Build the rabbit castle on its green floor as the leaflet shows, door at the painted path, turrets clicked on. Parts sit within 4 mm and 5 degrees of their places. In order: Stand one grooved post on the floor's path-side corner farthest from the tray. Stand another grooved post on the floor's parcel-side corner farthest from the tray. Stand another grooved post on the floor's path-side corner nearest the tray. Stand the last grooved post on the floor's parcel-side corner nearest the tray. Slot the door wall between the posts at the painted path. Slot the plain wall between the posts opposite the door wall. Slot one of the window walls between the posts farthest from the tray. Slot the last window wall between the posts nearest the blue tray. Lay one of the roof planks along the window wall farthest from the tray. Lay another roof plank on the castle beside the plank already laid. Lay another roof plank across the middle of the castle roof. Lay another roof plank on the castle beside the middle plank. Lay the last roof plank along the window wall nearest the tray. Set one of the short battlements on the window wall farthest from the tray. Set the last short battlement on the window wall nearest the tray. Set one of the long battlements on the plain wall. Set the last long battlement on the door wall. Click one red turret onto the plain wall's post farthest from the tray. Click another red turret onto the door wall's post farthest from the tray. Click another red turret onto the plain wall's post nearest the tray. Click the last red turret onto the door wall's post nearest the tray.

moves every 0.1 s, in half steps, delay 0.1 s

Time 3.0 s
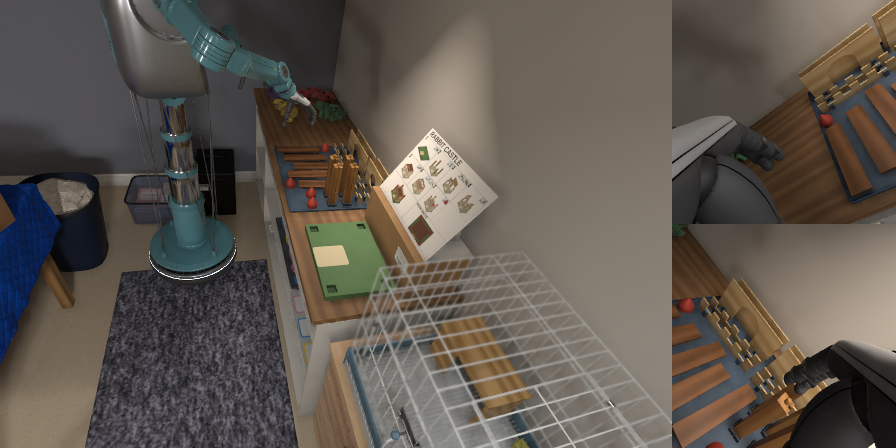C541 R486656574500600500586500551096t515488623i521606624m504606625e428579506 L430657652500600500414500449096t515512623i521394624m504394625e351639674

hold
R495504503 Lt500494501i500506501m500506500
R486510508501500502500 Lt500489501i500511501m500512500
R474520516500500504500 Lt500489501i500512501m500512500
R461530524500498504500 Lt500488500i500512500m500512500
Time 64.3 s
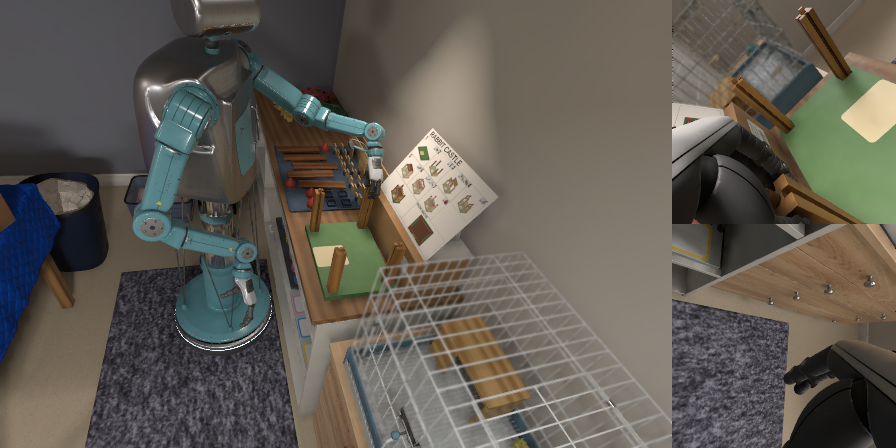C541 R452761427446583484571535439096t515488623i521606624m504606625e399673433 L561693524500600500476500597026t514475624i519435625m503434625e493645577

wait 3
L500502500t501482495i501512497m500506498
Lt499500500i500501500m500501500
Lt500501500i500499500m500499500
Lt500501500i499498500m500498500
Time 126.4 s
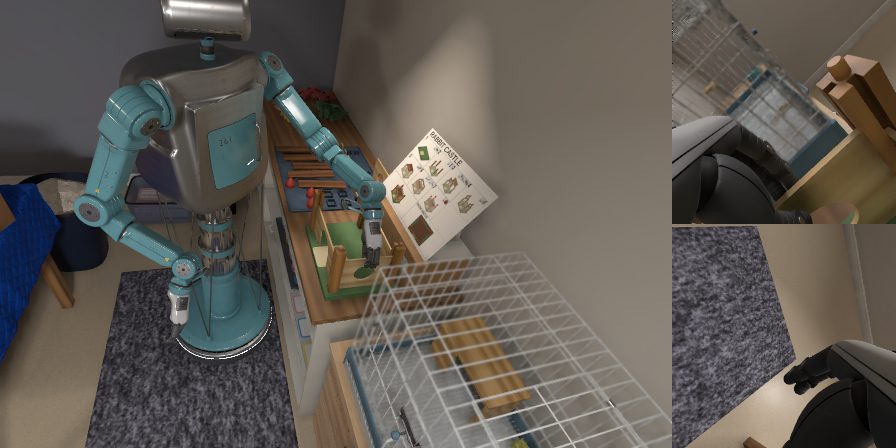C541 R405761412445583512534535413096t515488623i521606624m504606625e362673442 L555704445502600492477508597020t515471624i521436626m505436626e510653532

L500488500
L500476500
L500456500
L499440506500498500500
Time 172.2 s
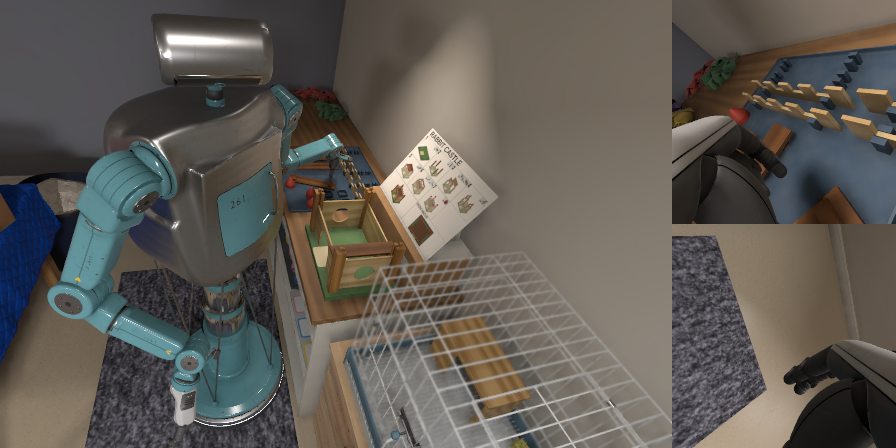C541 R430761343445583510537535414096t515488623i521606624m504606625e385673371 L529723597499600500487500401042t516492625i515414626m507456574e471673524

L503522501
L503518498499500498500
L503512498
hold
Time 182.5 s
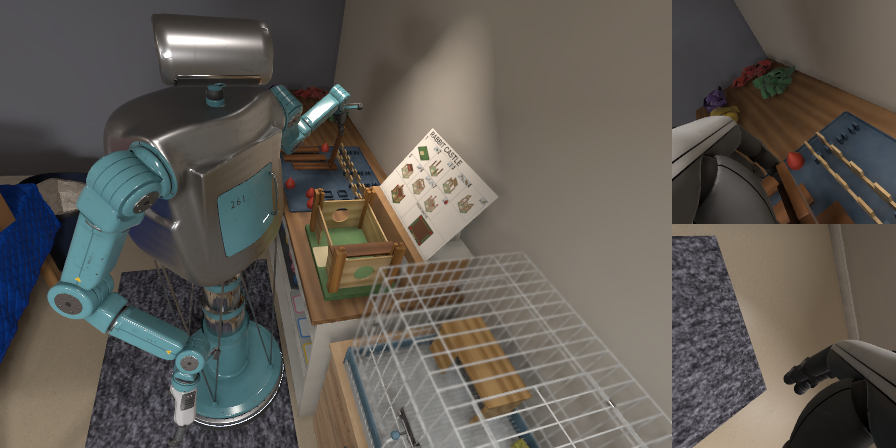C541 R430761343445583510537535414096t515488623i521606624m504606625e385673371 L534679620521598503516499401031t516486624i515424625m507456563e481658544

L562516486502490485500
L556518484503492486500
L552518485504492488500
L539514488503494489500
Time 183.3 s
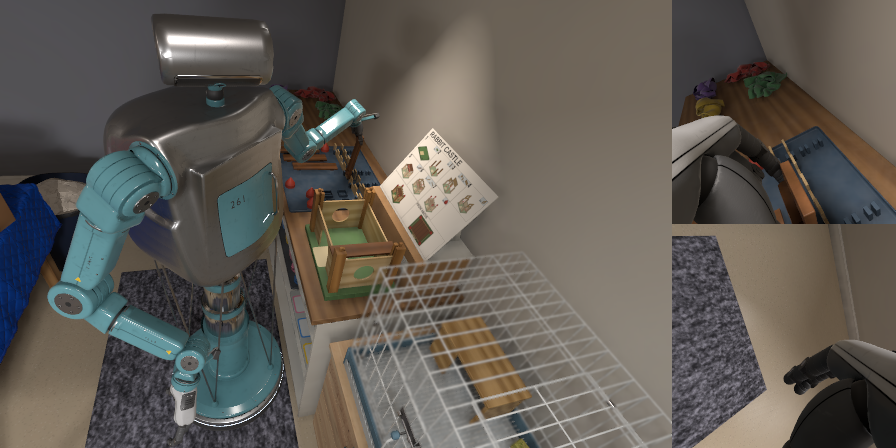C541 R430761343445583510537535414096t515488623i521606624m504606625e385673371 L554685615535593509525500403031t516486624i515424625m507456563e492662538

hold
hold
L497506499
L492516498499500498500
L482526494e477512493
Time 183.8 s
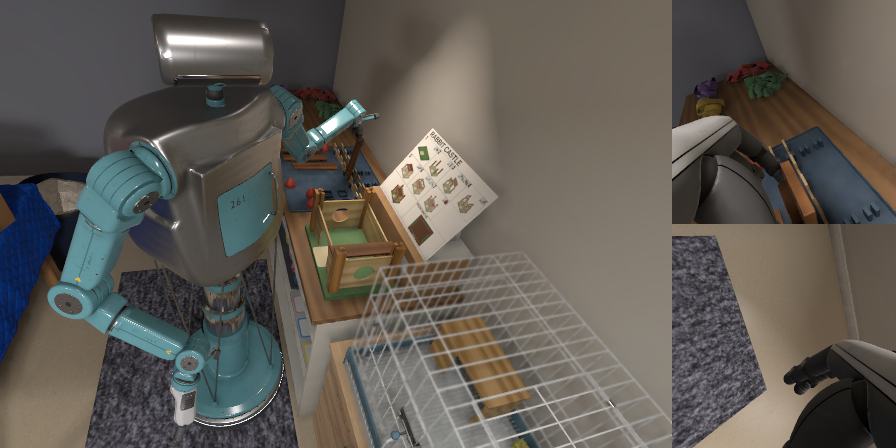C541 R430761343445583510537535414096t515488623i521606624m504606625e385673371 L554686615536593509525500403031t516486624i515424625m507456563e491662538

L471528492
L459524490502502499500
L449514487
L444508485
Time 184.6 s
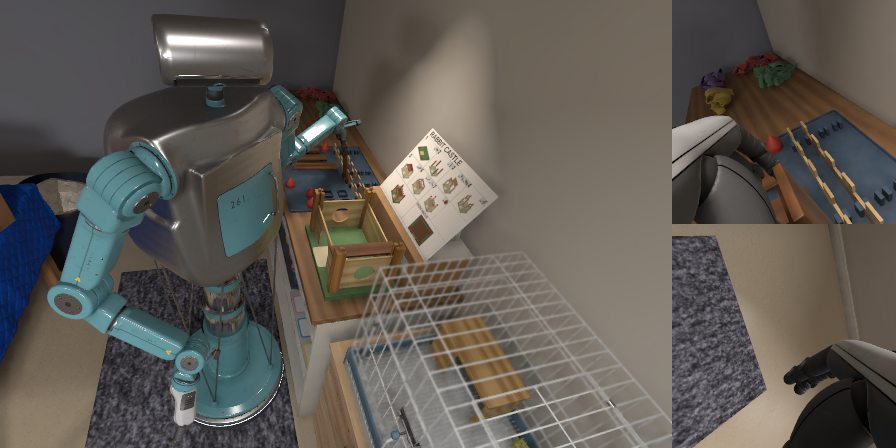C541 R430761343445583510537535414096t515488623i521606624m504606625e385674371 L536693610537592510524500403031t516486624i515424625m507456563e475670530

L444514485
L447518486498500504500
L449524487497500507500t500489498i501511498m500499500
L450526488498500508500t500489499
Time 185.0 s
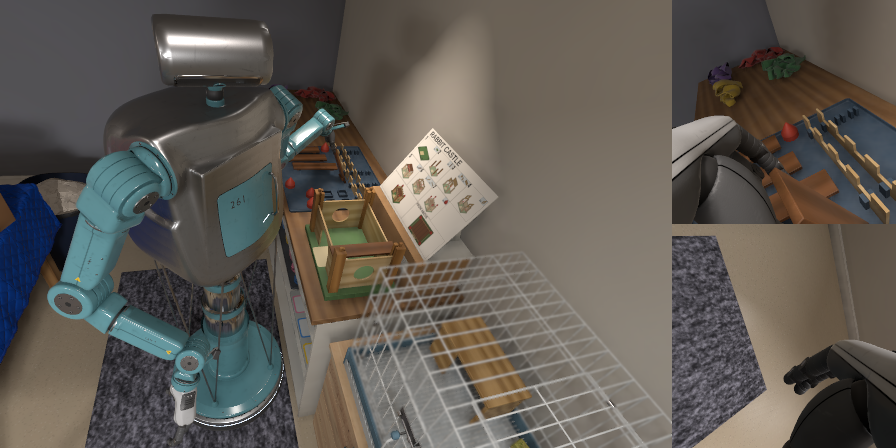C541 R430761343445583510537535414096t515488623i521606624m504606625e385674371 L524696607536593509524500403027t516484624i516426625m507456563e466672525

L450530488498500508500
L453532489496500509500i501511498
L458536489497500511500
L460540489497500514500e475498487
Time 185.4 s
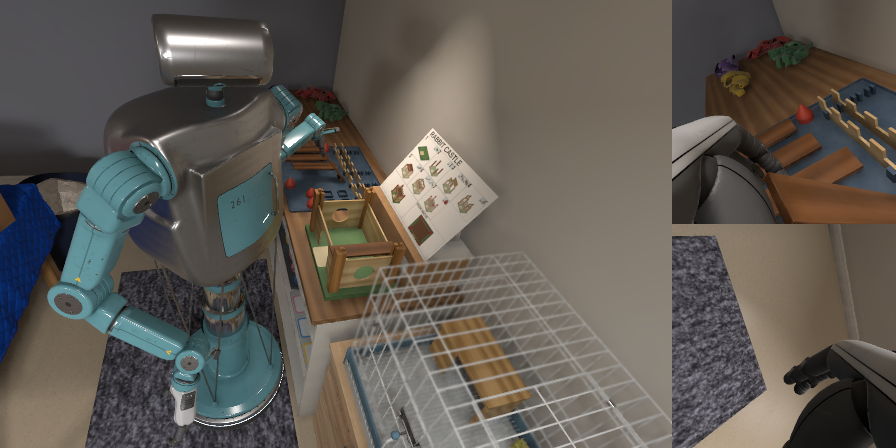C541 R430761343445583510537535414096t515488623i521606624m504606625e385674371 L513702604530595507524500403028t516483624i516426625m507455563e460673521

L463544490495500515500e479498489
L466546490497500514500e486500490
L469548491497500514500t500490499i500510499e489502490
L472548493497500514500t500494499i500505500
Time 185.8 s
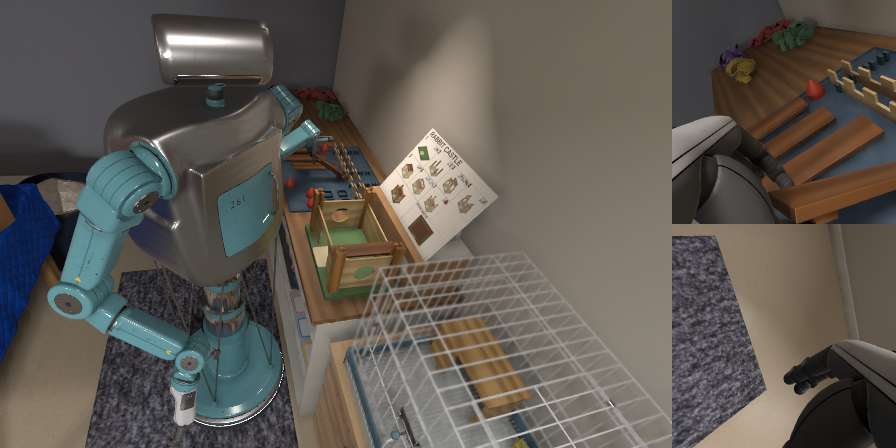C541 R430761343445583510537535414096t515488623i521606624m504606625e385673371 L504712602520598505524500403015t516475624i516435624m507455563e455673518

L475552494497498514500t500498500i500501501
L481554495497500514500t500501501i500499501m500500501
L482556494497500514500t500501501i499496501m500501503
L488556496496500512500t500504501i499493501m499501508
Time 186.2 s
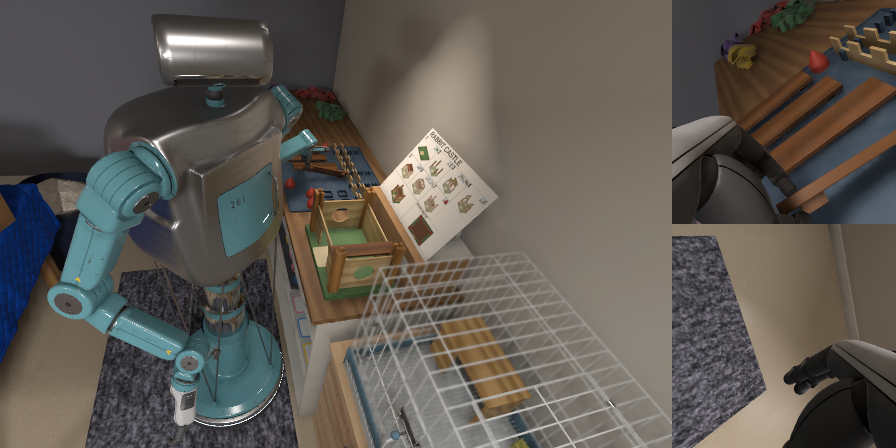C541 R430761343445583510537535414096t515488623i521606624m504606625e385674371 L499723601510599502525500403010t515472623i516438624m507455563e455673517

L491556496497500511500
L494536499498500508500
L497514499m500500502
Lm500500502
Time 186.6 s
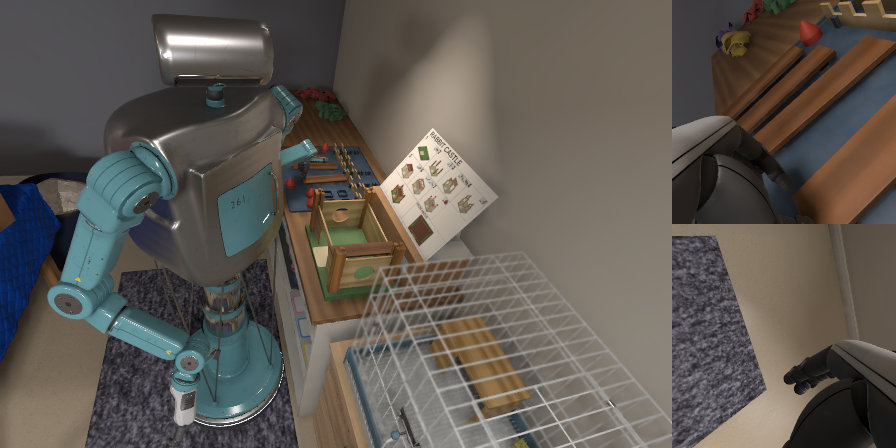C541 R430761343445583510537535414096t515488623i521606624m504606625e385674371 L496734600502600500525500403016t515475624i515431625m506456570e458674517

Lm500500502
Lt500502500i500498500m500500502
L500494500t500508500i500492500m500500502
L500486500t500513500i500487500m500500502
L500474500t500516500i500484500
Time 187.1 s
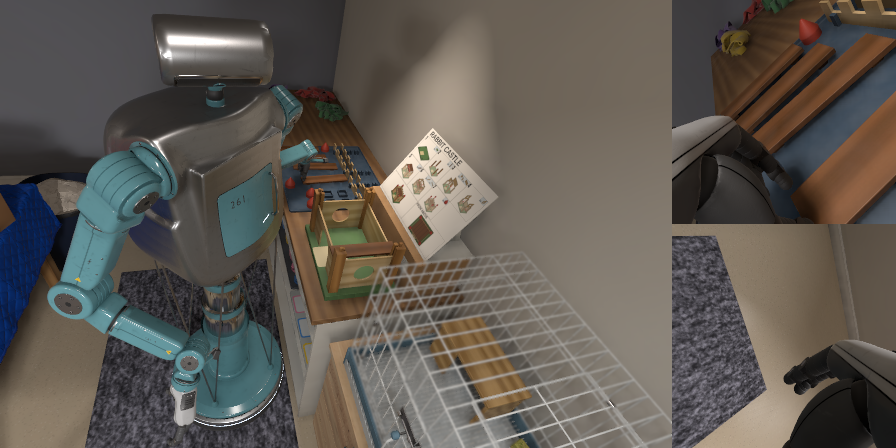C541 R430761343445583510537535414096t515488623i521606624m504606625e385674371 L496734600502600500525499403020t515477624i515429625m506457573e458674517

L500464500t500512500
L498460501
L498460501
L500468500
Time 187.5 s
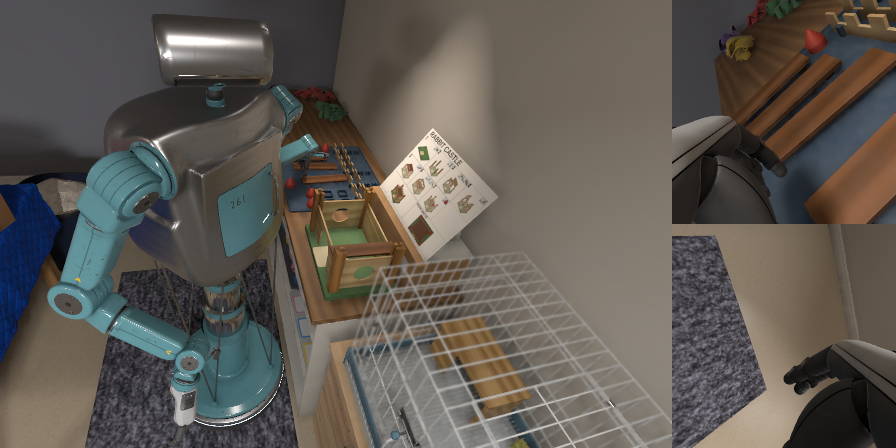C541 R430761343445583510537535414096t515488623i521606624m504606625e385674371 L496727600502600500525500403043t515493625i515413625m506456574e456673517

L500478500
hold
L500498500
hold
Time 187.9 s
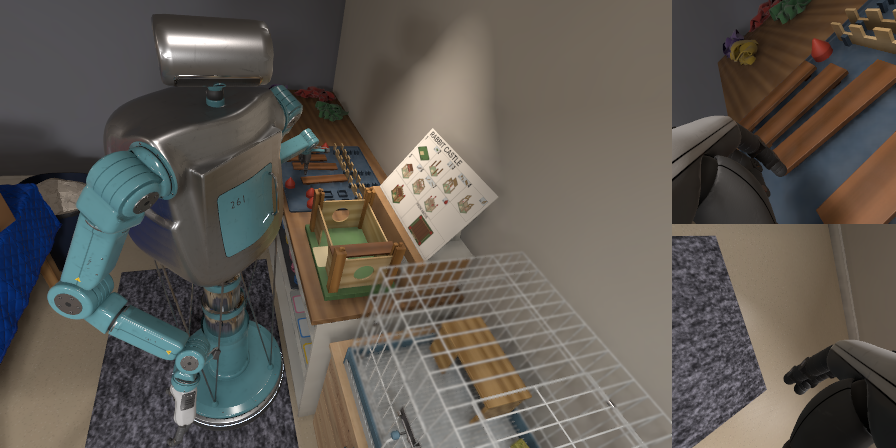C541 R430761343445583510537535414096t515488623i521606624m504606625e385674371 L496722600502600500525500403044t515494625i515413625m506456574e455673518

hold
Li500499500m500500501
Lt500504501i501495501m500500510
Lt500510500i503488500m499492529
Lt500515499i505486499m498464546
Lt500515498i505487498m498441540
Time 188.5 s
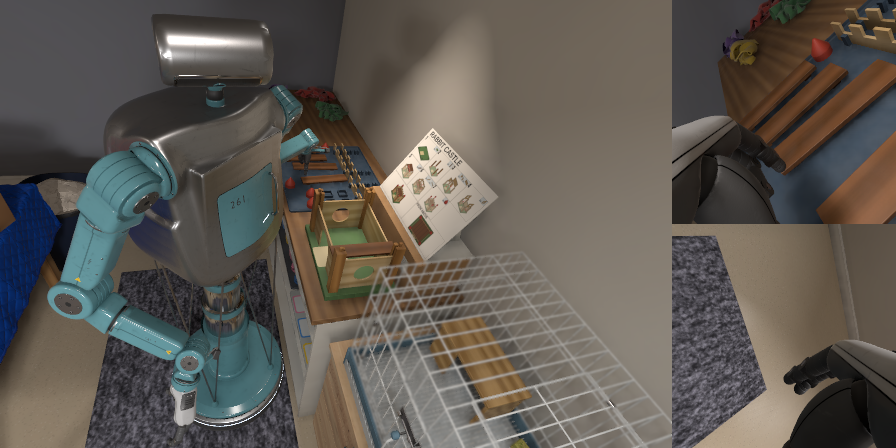C541 R430761343445583510537535414096t515488623i521606624m504606625e385674371 L496722600502600500525499403055t515500625i517405626m505455593e455673518

Lm499446522
Lm500468505
Lm500487500
hold
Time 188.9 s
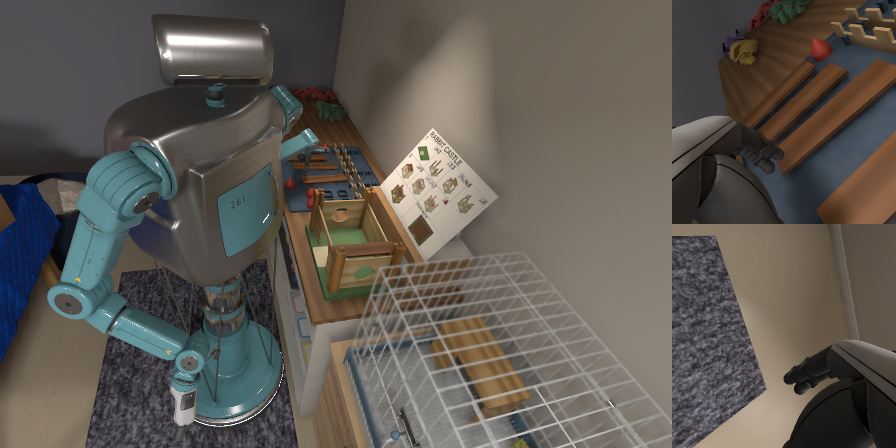C541 R430761343445583510537535414096t515488623i521606624m504606625e385674371 L496722600502600500525499403096t515512623i521394624m504397625e455673518

hold
hold
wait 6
B497504501
B490511503
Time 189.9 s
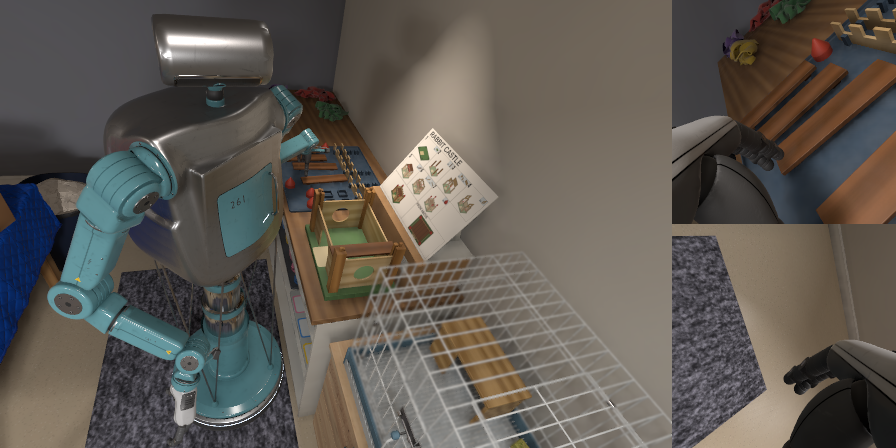C541 R430761343445583510537535414096t515488623i521606624m504606625e385674371 L496722600502600500525500403096t515513623i521394624m504394625e455673518

B482521506
B475530509
B469537511
B464542513
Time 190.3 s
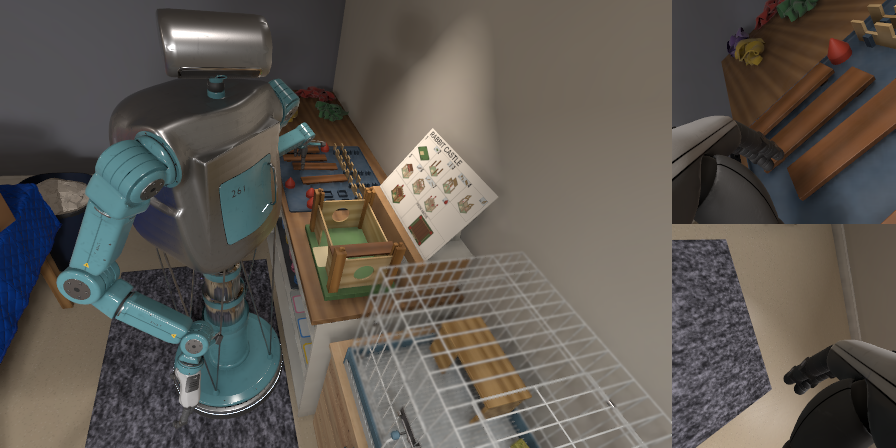C541 R429761356445583509538535415096t515488623i521606624m504606625e384674381 L490722615502600500527500404096t515513623i521394624m504394625e452673529

B461545514
B460547515
B460547515
B461545514
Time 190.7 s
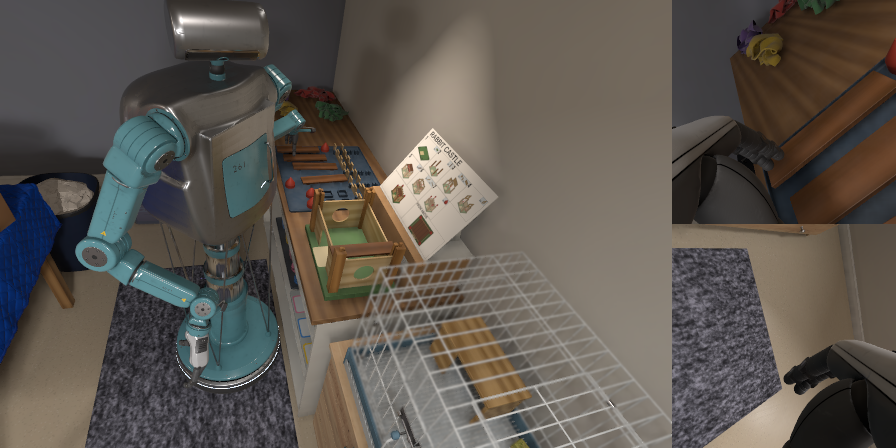C541 R427761382444583507542535416096t515488623i521606624m504606625e382674405 L476722643502600500531499405096t515513623i521394624m504394625e443673555

B464541512
B469536511
B476529509
B483521506
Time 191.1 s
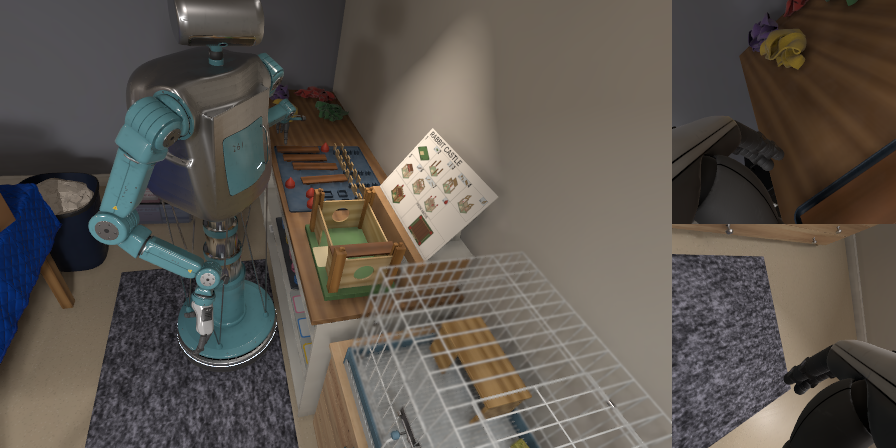C541 R424760405444583504545535418096t515488623i521606624m504606625e378674426 L464722667502600500535499406096t515513623i521394624m504394625e433673579

B490512503
hold
hold
hold
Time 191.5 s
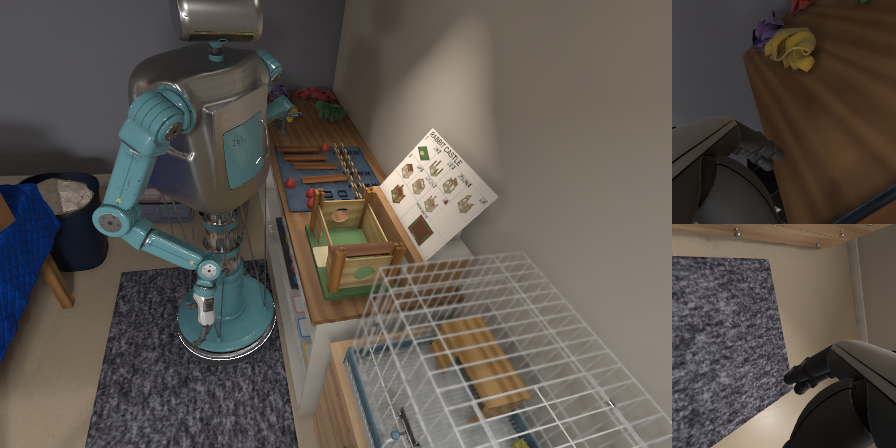C541 R424760410444583504546535418096t515488623i521606624m504606625e377674434 L461722673502600500535499406096t515513623i521394624m504394625e430673587

hold
hold
hold
hold
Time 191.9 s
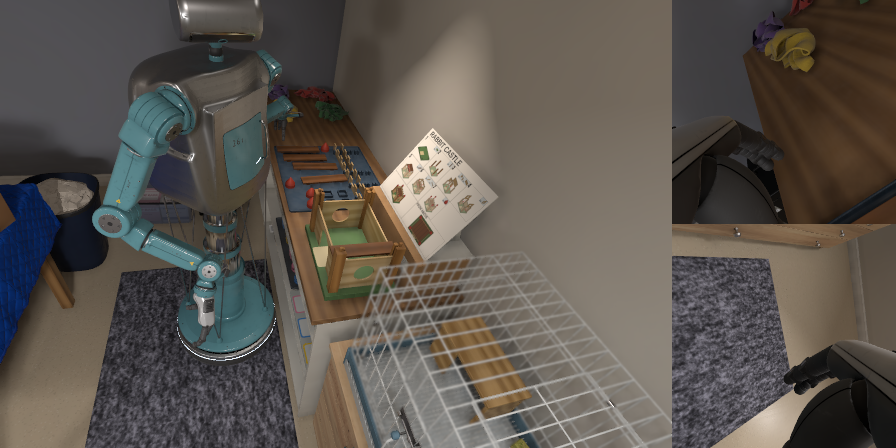C541 R424760410444583504546535418096t515488623i521606624m504606625e377674433 L461722673502600500535499406096t515513623i521394624m504394625e430673587

hold
L509500499500506500500t500491502i500509502m500504500
L520502497500516500500t500485502i500514502m500510500
L534502493500528500500t500484501i500515501m500512500
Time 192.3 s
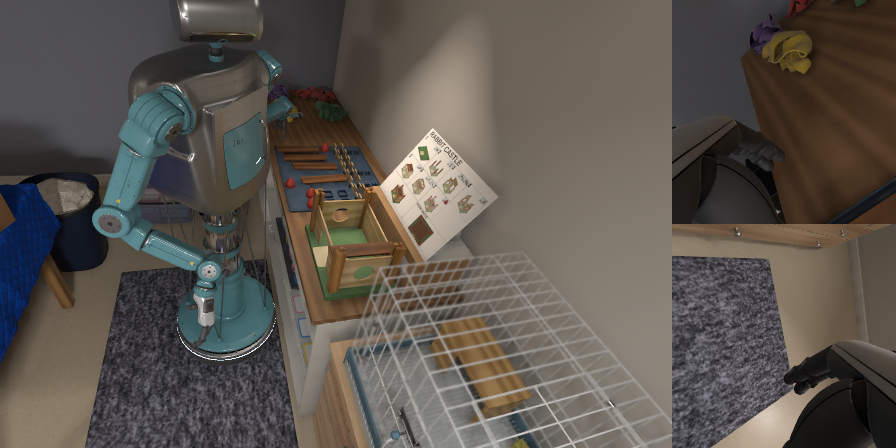C541 R424761410444583504546535418096t515488623i521606624m504606625e377674433 L462722673502600500532499405096t515509624i521399625m504396625e430673587

L549502491500540500500t500489500i500511500m500512500
L559502489500548500500t500491499i500509499m500512500
L564502489500554500500t500496500i500503500m500511500
L564502486500556500500t500495500i500504500m500505500
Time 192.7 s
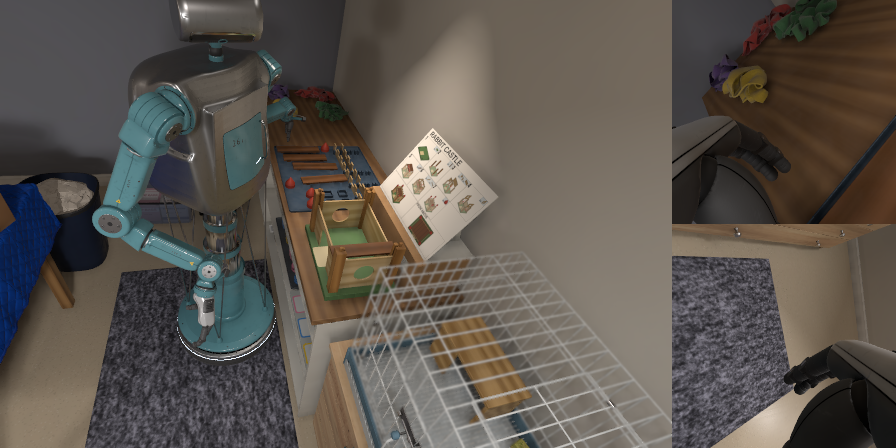C541 R424761410444583504546535418096t515488623i521606624m504606625e377674433 L473722671501600500502500400066t515493624i521414625m504411625e428672588

L565502483500556500500t500499500i500501500m500499500
L562502483499554498500t500493500i500505500m500500499
L559502482499554498500t500499500i500501500m500502500
L557504479499556498500t500494500i500504500m500504500
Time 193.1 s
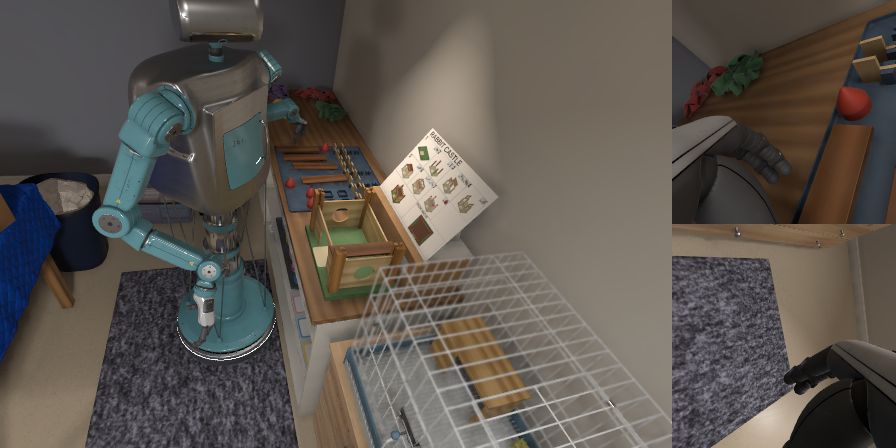C541 R424761410444583504546535418096t515488623i521606624m504606625e377674433 L487723667501600499461499408058t515489624i521417625m504414625e425668593

L556504477500556500500t500502500i500499500
L553502475500556500500m500501500
L549502472499556498500
L547502469499554498500
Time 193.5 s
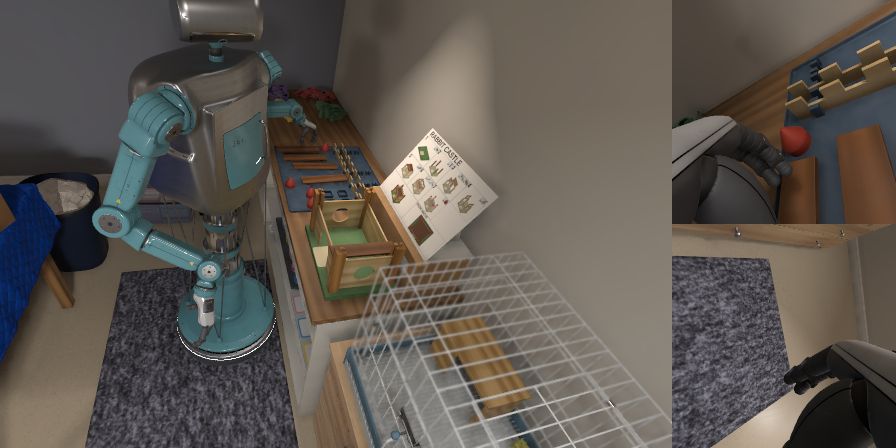C541 R424761410444583504546535418096t515488623i521606624m504606625e377674433 L499723662500600499427499432057t515489624i521417626m504417625e424662602

L543502467499554498500
L541502463500556500500
L537502461500556500500
L535502457499556498500
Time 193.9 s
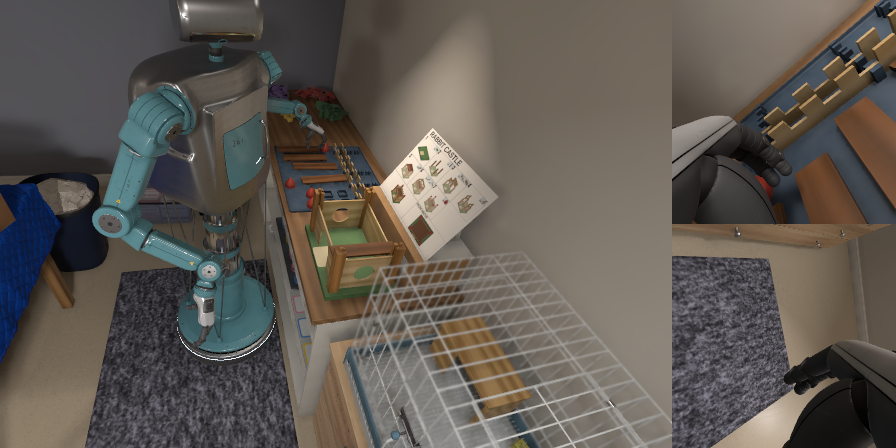C541 R424761410444583504546535418096t515488623i521606624m504606625e377674433 L508724654500600499405499467058t515490624i521417626m504417625e426655611

L531502455499556498500
L529502452500556500500
L527502448500556500500
L523502446500556500500
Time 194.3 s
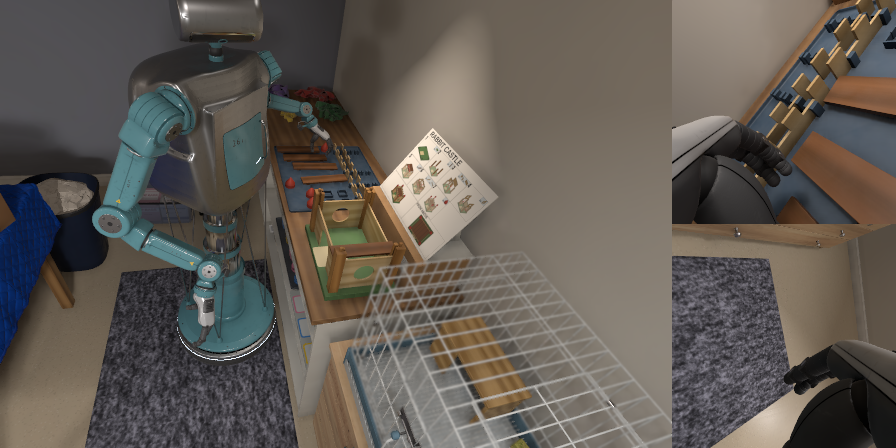C541 R424761410444583504546535418096t515488623i521606624m504606625e377674433 L514725644500600500400500509058t515490624i521417626m504417625e432652616

L519502444500556500500
L517502440500556500500
L514504439500554500500
L512504439498554501500
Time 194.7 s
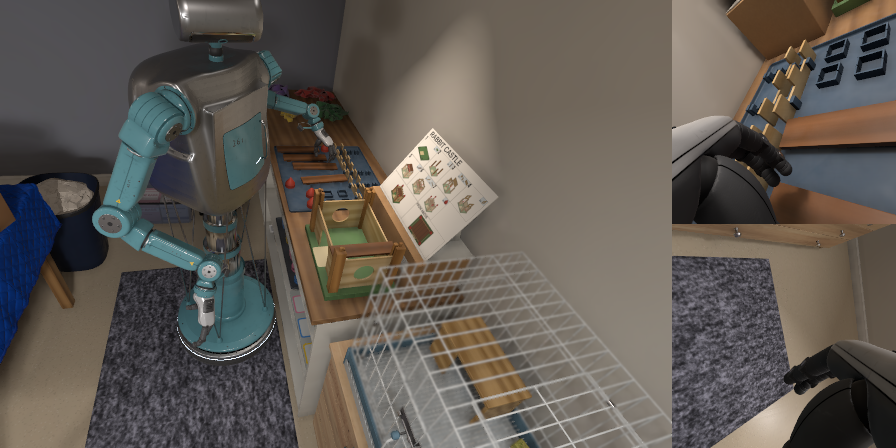C541 R424761410444583504546535418096t515488623i521606624m504606625e377674433 L519725631500600500413500549058t515490624i521417626m504417625e438652618

L509502435498556501500
L508502434500556500500
L507502435500554500500
L506502437500550500500
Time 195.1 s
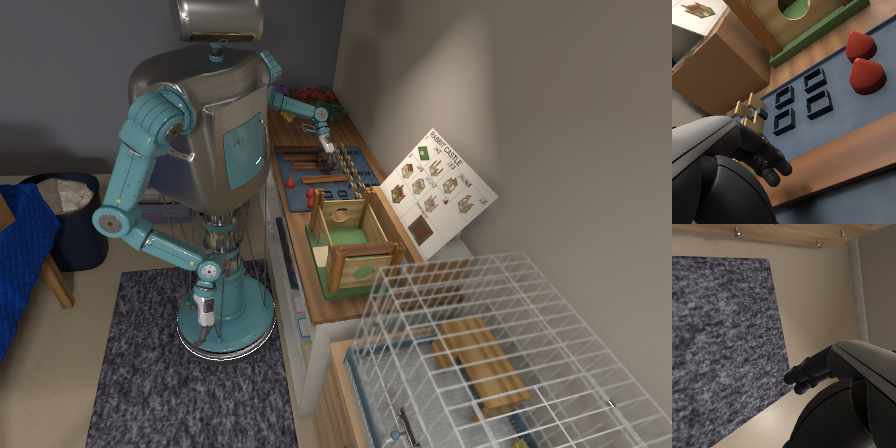C541 R424761410444583504546535418096t515488623i521606624m504606625e377674433 L520726617500600501440499580058t515490624i521417626m504417625e445653619

L506502445500544500500
L504502460498532501500
L501502476498520501500
L500500488500510500500
